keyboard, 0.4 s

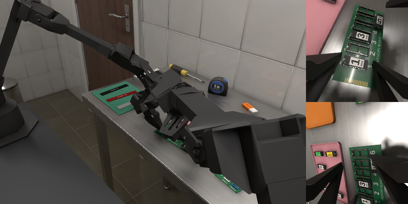R 114 422 536, 41 89 19, -58 42 -70, 47. L 48 458 624, 42 79 -45, -73 0 -69, 51. Camera 473, 0 51 86, 100 0 0

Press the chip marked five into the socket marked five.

R> a2 i6 e30 j12
